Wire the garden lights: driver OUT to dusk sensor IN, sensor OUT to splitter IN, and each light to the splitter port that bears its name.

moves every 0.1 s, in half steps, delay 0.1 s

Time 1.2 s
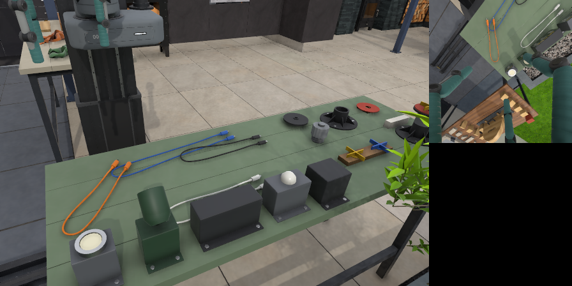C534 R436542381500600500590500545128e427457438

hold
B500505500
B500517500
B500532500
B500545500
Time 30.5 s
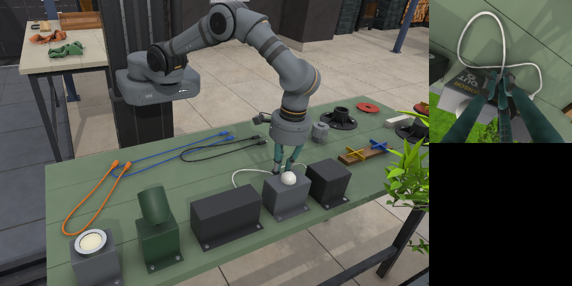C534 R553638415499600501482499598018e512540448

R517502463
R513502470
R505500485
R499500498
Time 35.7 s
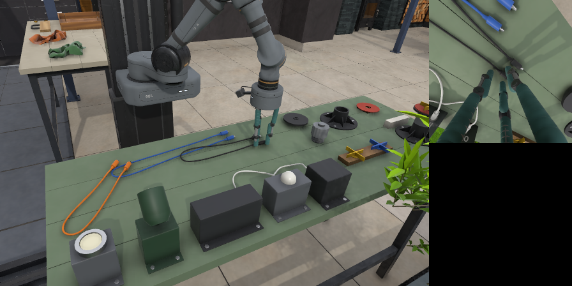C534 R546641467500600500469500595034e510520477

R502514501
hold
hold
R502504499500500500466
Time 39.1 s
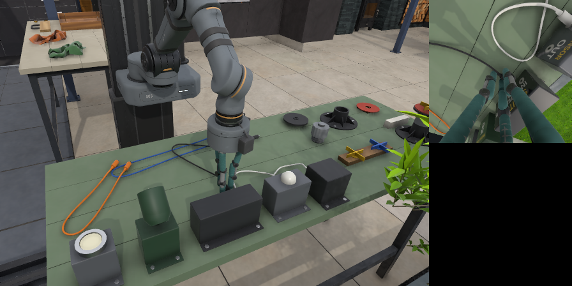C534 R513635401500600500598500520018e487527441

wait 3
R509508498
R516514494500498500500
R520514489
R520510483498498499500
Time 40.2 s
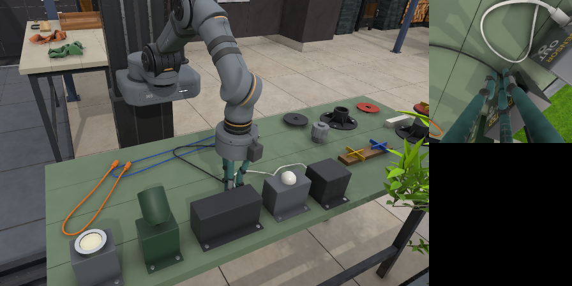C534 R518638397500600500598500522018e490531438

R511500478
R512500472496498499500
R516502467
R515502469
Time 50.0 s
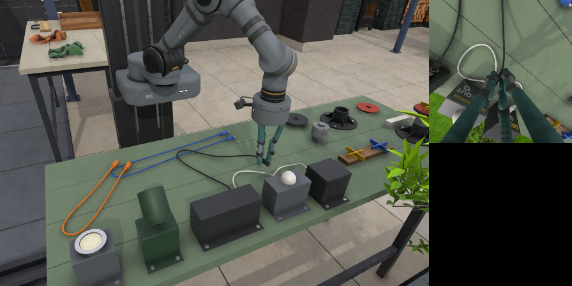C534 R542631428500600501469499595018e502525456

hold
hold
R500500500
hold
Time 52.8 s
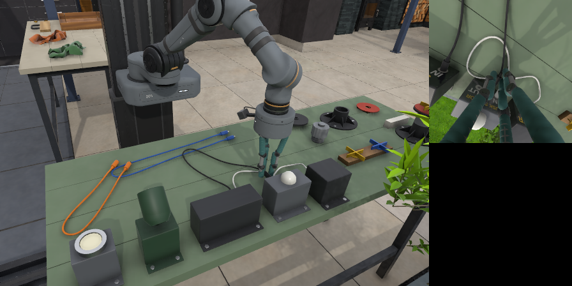C534 R542636417500600500480500598018e504531449

R491508466
R502504478
R506502487500500500500
R507500490
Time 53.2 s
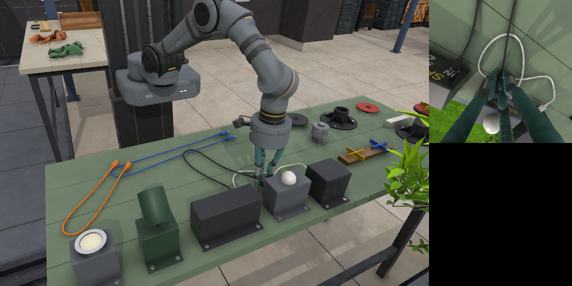C534 R540638409500600500480500598018e502535444

R506498487
R509500482
R512500474
R512500472
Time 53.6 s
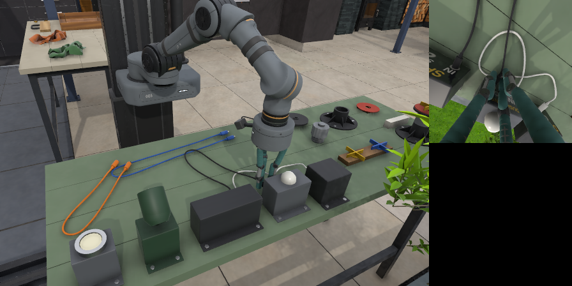C534 R541638408499600501480498598018e503537443

R513500469
R507500483
R501502496
R498502501
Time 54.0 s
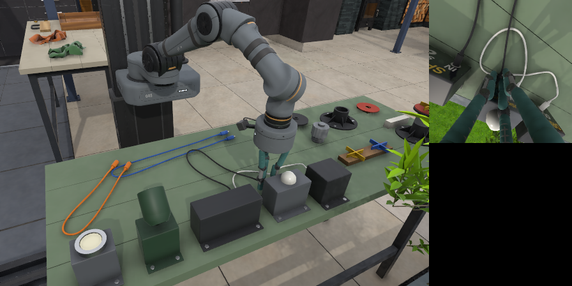C534 R541638407499600502480497598017e504539442

R498500501
R498500501
hold
R498500501500500500510
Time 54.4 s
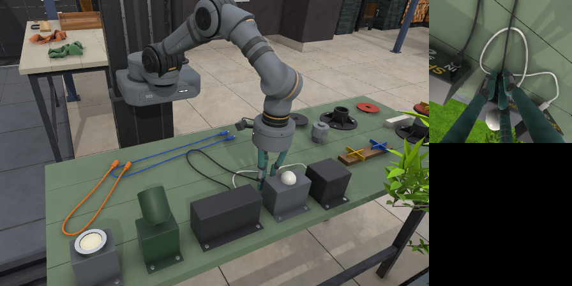C534 R541638407500600500480500598017e503537443

R498500501500500500509
hold
hold
hold
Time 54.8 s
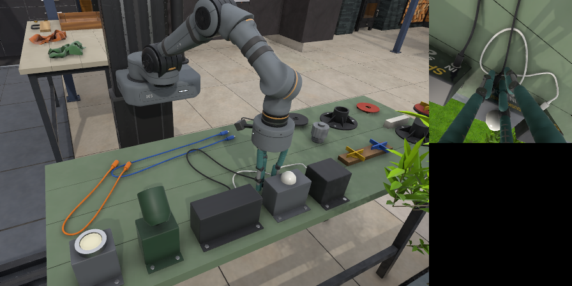C534 R541638407500600500480500598027e503536443

hold
R495490509
R489476522500504500500
R475462543500516500500
R458458558500530500500
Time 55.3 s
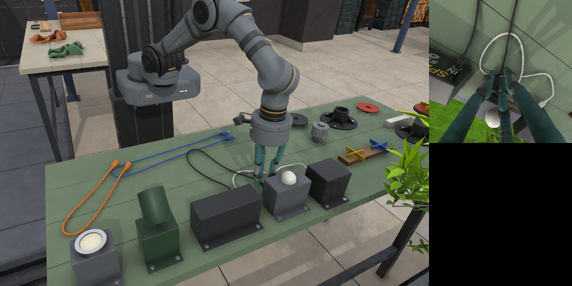C534 R539634410500600500483500598027e502533445

R433470551502554501500
R415488535502572501500
R413498520502580501500
R420500516502582501500
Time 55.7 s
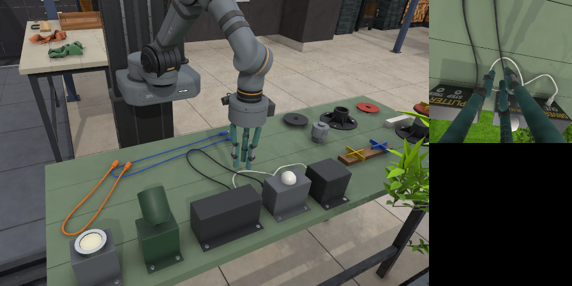C534 R524629420501600499526500597027e491521453

R427500514502582501500
R432500511502582501500
R433500509502580501500
R435500510501580502500
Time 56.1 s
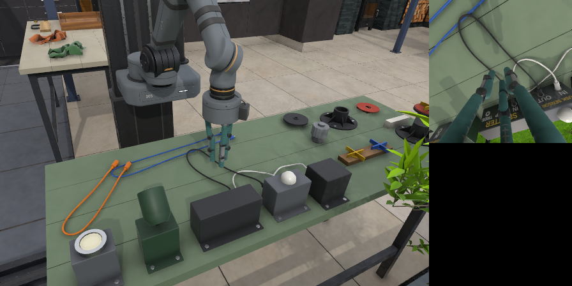C534 R508629422501600500578499563027e481515456

R436500510501580502500
R440500512502580501500
R438500511502582501500
R439500509501582502500
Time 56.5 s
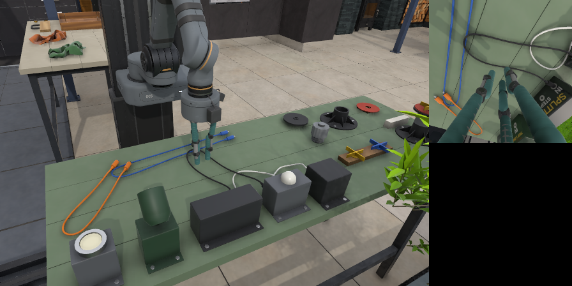C534 R494629425501600500600499505027e474512459

R441500510499580502500
R441502510499580502500
R438500511502580501500
R436500510502580501500
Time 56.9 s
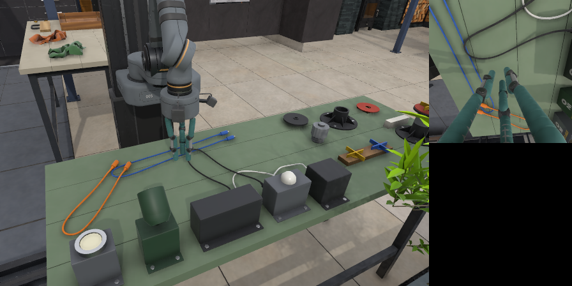C534 R480629427501600500584499446027e468510462

R435500510499580502500
R436500510499580502500
R434500512501580502500
R428500512502580501500
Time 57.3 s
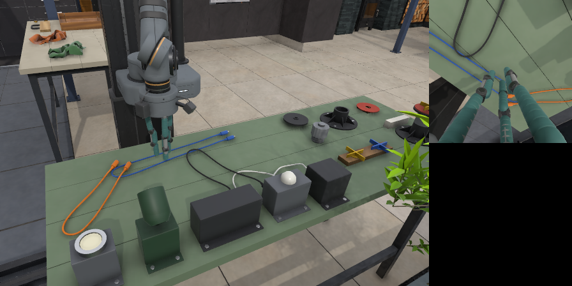C534 R466629429501600500537499407027e462508465

R423502513502580501500e481500507
R419504512499580502500e490504505
R421510514501574502500e486506498
R423516515501564502500e478510489
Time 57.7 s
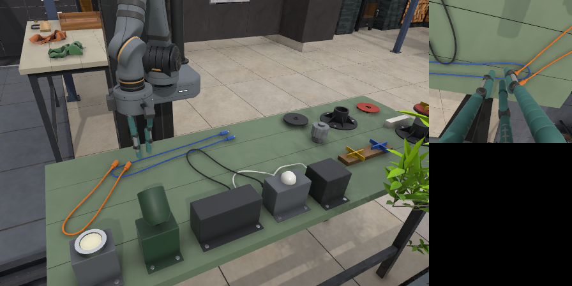C534 R449630432501600500476500403027e457508466

R443522510501544502500e481512486
R467522505501524504500e491510487
R487514502501510504500
hold
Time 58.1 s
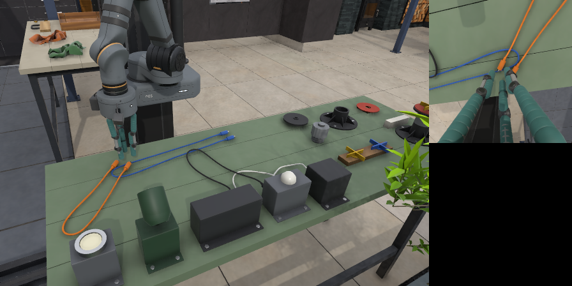C534 R438634434501600500448501414027e452511463

hold
hold
R502500501500500500500
hold
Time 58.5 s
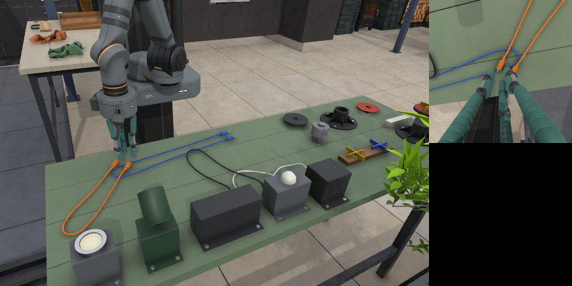C534 R438634434500600500448500414027e452511463

R500500500
hold
hold
R499502489500500500507
R499508477
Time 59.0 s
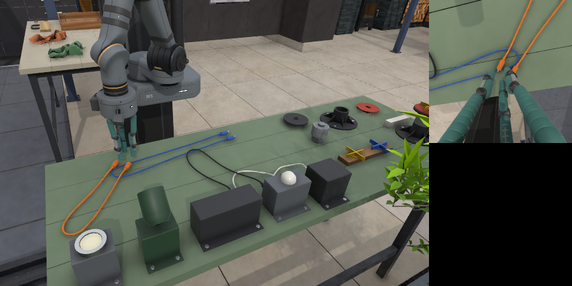C534 R438634433500600500448500415027e452511463

R498522466
R496532463
R498528479
R500520494
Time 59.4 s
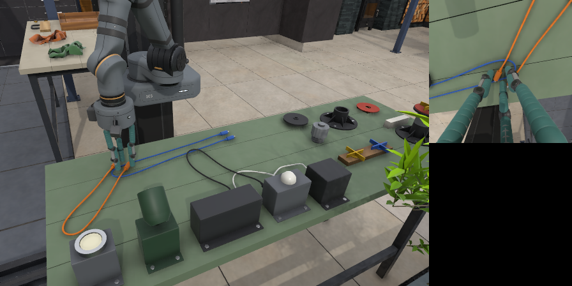C534 R438639426500600501448501415034e450515455

R500510500
hold
hold
hold
R499502502
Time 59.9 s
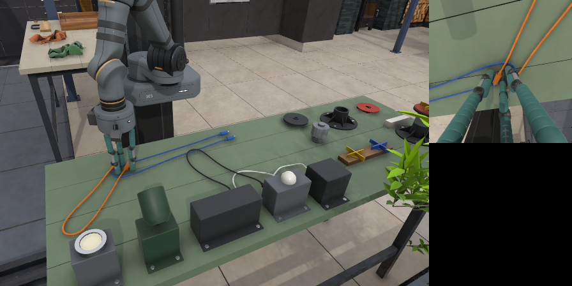C534 R438641426500600500448500415034e449516453

R499504502
R499504502
R500502500
hold
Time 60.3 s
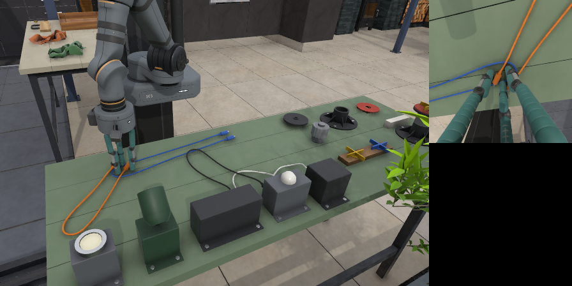C534 R438642427500600500448500415034e449516453

hold
hold
R500500500500500500466
hold
hold
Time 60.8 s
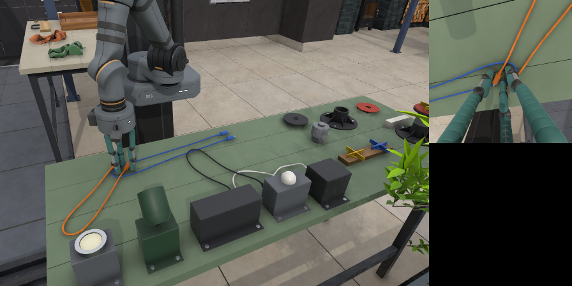C534 R438642427500600500448500415033e449516453

hold
hold
hold
hold
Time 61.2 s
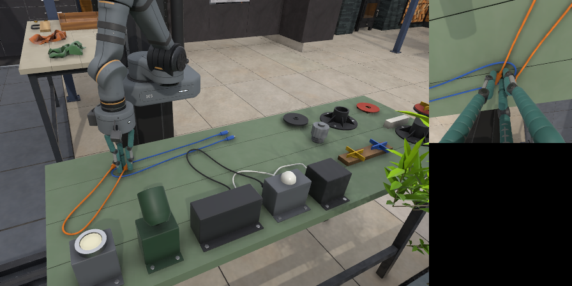C534 R438642427500600500448500415019e449516453

hold
hold
hold
R500486500
R501470496500496500500
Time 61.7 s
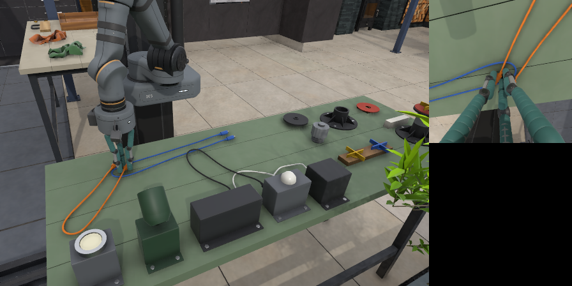C534 R438642427500600500448500415018e449516453

R505460491499476496500
R509458484498454491500
R511464476499436489500
R515472471501424488500
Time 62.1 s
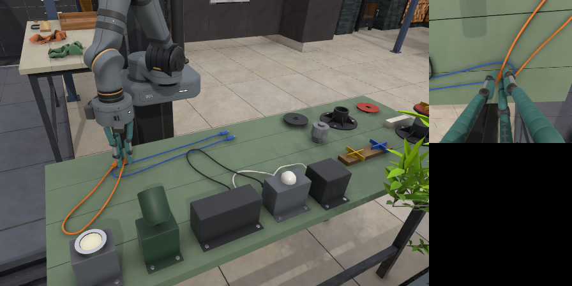C534 R439634425503600500465501406018e450513457

R515482469504420487500
R515490469504420487500
R515494471506420487500
R514496473507420490500
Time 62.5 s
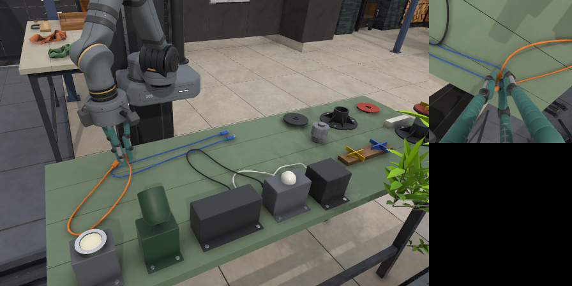C534 R442629418510599507524504403018e447514452

R512500474509420490500
R512500474509420492500
R512500474510420495500
R511500476511422497500
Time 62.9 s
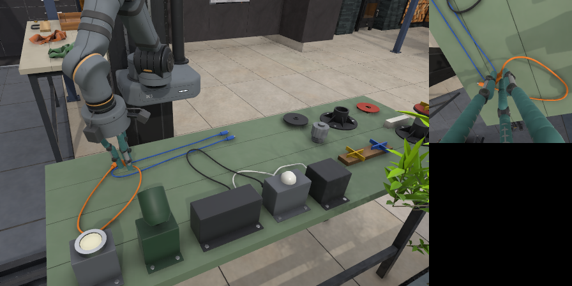C534 R445629412509597520576506435018e446518442

R509500476511422497500
R507500475513420500500
R507500475512420501500
R508502473512420503500
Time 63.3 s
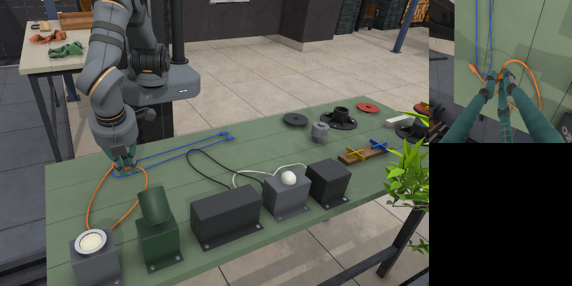C534 R447628407495595531599508491018e451524432

R508502473511420505500
R508500471508420507500
R509500469506420508500
R509502469505420512500
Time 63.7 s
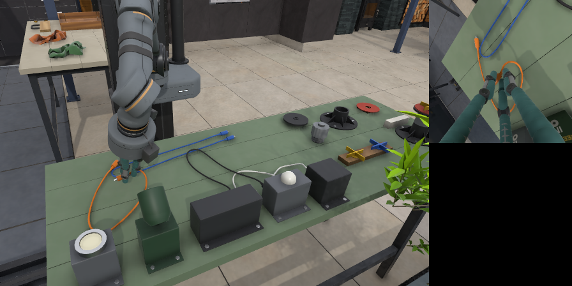C534 R449629401472592529585510551018e461529428

R512504468505422512500
R513506464505422512500
R511506462502420513500
R514508460499422512500
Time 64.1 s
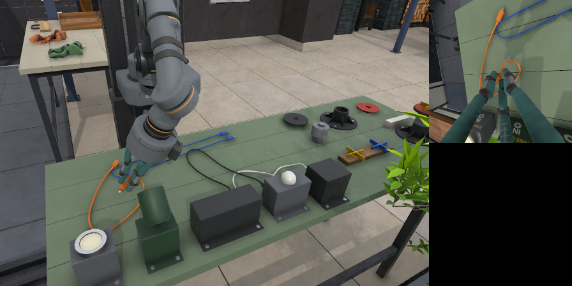C534 R451630393452587509539512591018e471529431

R516512461497428512500
R516514461497438510500
R516516467498460506500
R511516478499480502500
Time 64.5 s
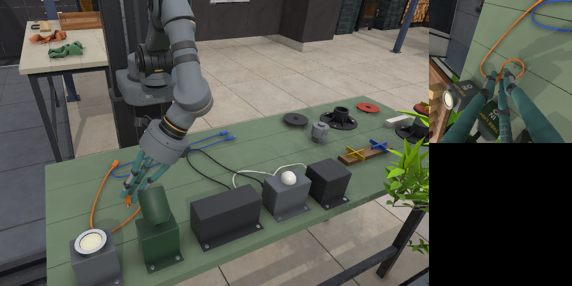C534 R454632385448583479484514598018e476527435

R505508489
R501502496
hold
R500500500
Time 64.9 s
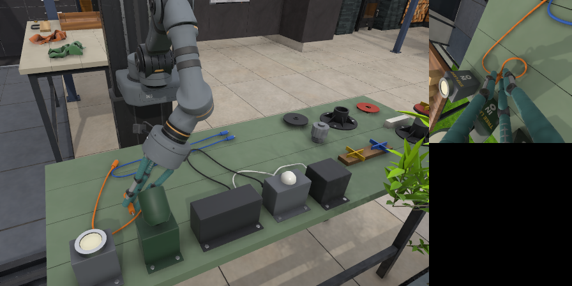C534 R456634381449582475475514596018e477528434

hold
hold
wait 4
R507502496
R519504491
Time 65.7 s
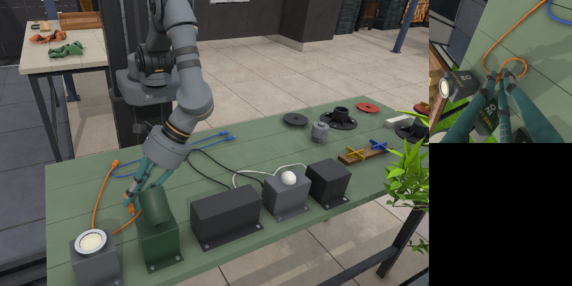C534 R456634381449582475476515596018e477528434

R534508485
R546510480
R549512477500498500500
R543510475
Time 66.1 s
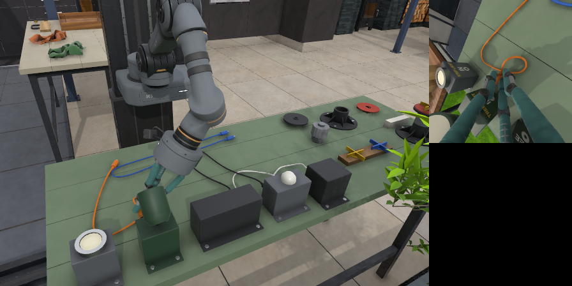C534 R463636378449582475476514596018e482532433

R529506479
R515502484
R508500488
R506498487
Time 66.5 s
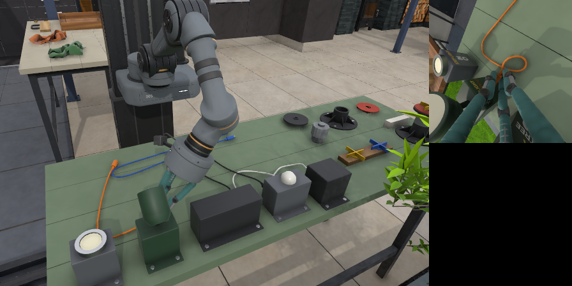C534 R470637374449582475475514596018e486537431

R505500489
R506500485
R508500479
R512500472
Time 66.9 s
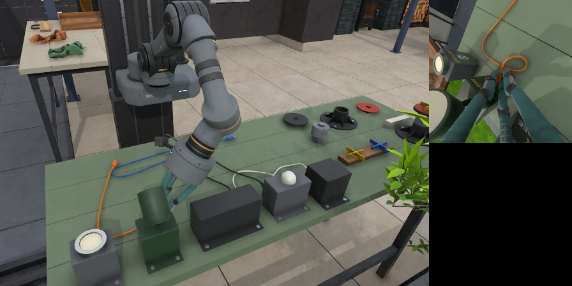C534 R470637372448582476476513596018e486539429

R513502470496496499500
R513502469
R506502485
R499500502
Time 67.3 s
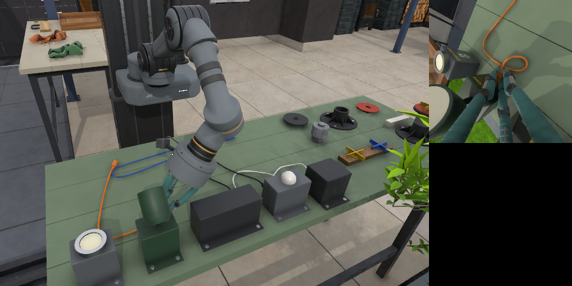C534 R471637371448582477477513596018e487541428

R499500504
hold
hold
R499500504502502501510
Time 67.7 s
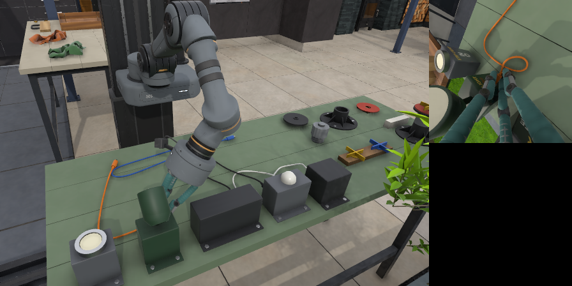C534 R471637371449582474475515596018e486538430

R499500504502502501509
R499500502500500500500
hold
hold
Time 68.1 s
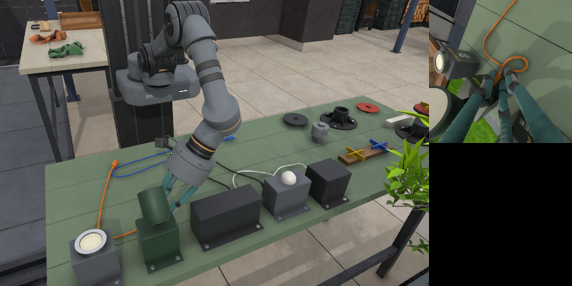C534 R471637372449582474475515596027e486538430

hold
R501490511
R501480525
R495466546501494498500
R483458566504486495500
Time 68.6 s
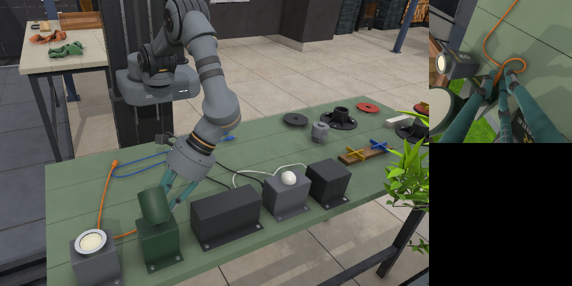C534 R471635374449582474475515596027e486536432

R462466579508470488500
R443482585513456483500
R431496592521446479500
R432502595527438479500
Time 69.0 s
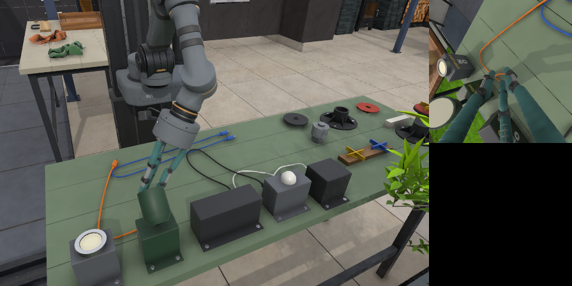C534 R463628390463587468455513589027e473518446

R439504586526440483500
R448504570525448486500
R453506561524452490500e396490526
R447506566525450493500e389496522
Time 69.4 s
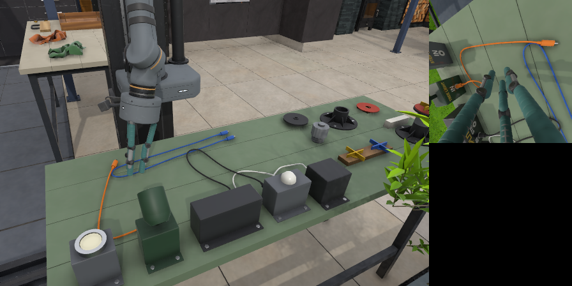C534 R450628409488596474423508563027e450508460

R439504580529446494500e392500527
R442506585529446494500e405504524
R445514582526452495500e425506515
R454522566520464497500e448508506
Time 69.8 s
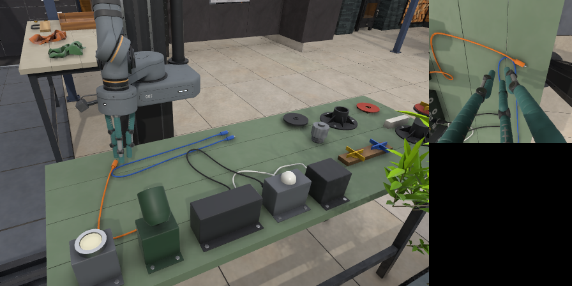C534 R438629425498599490405502530027e428508466

R469524541513480500500e473512494
R486518521506490500500e488510490
R496510505e496506493
hold
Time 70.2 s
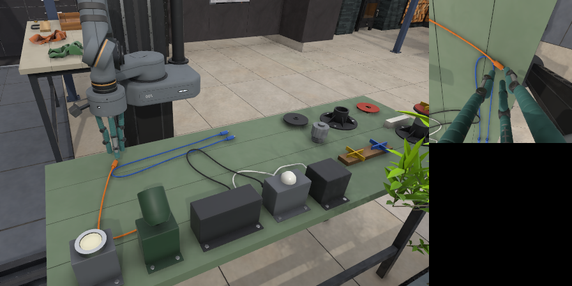C534 R430634435500600499401500512027e421510466

R500500500
hold
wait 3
R499502489502500501507
R496508478
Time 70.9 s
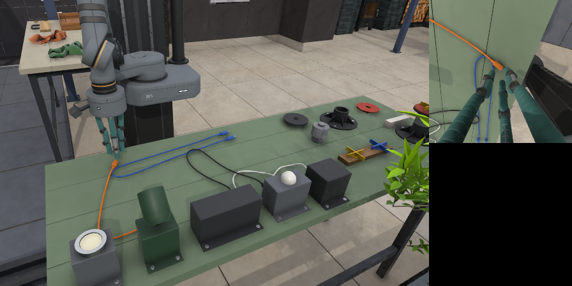C534 R430634435500600500401500511027e421510466

R495522467e497520468
R495532467
R496528480
R500520492
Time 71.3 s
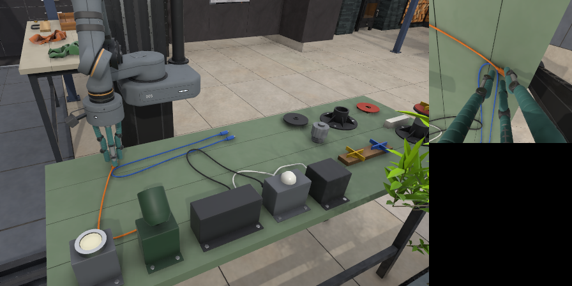C534 R429638429500600501401500511028e421514458

R500512500
hold
hold
hold
